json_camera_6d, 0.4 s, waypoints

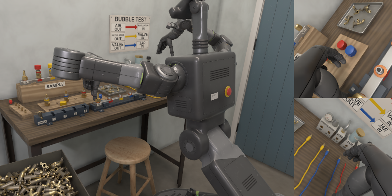R 109 -264 1437, -6 94 34, -69 -29 67, 96, tips 15 -12 123, 21 106 124, 4 106 125, -13 107 122, -28 104 102. L -266 -14 1224, -5 94 34, 31 34 -89, 65, tips 9 -5 124, 23 -85 126, 7 -85 125, -10 -40 66, -21 -39 59. Base. Camera 479, 6 -94 -35
{"right": {"position": [0.109, -0.264, 1.437], "rotation": [-0.726, 0.198, -0.659, -0.686, -0.288, 0.668], "gripper": 0.096, "thumb": [0.015, -0.012, 0.123], "index": [0.021, 0.106, 0.124], "middle": [0.004, 0.106, 0.125], "ring": [-0.013, 0.107, 0.122], "little": [-0.028, 0.104, 0.102]}, "left": {"position": [-0.266, -0.014, 1.224], "rotation": [0.951, -0.060, 0.304, 0.305, 0.341, -0.889], "gripper": 0.065, "thumb": [0.009, -0.005, 0.124], "index": [0.023, -0.085, 0.126], "middle": [0.007, -0.085, 0.125], "ring": [-0.010, -0.040, 0.066], "little": [-0.021, -0.039, 0.059]}, "base": [0.000, 0.000, 0.000]}

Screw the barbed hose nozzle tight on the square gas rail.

{"right": {"position": [0.111, -0.264, 1.439], "rotation": [-0.726, 0.196, -0.660, -0.686, -0.287, 0.669], "gripper": 0.096, "thumb": [0.015, -0.012, 0.123], "index": [0.021, 0.106, 0.124], "middle": [0.004, 0.106, 0.125], "ring": [-0.013, 0.107, 0.122], "little": [-0.028, 0.104, 0.102]}, "left": {"position": [-0.238, -0.005, 1.204], "rotation": [0.950, -0.062, 0.306, 0.308, 0.343, -0.887], "gripper": 0.037, "thumb": [0.015, -0.025, 0.123], "index": [0.023, -0.073, 0.124], "middle": [0.007, -0.073, 0.124], "ring": [-0.010, -0.040, 0.063], "little": [-0.020, -0.039, 0.056]}, "base": [0.000, 0.000, -0.001]}
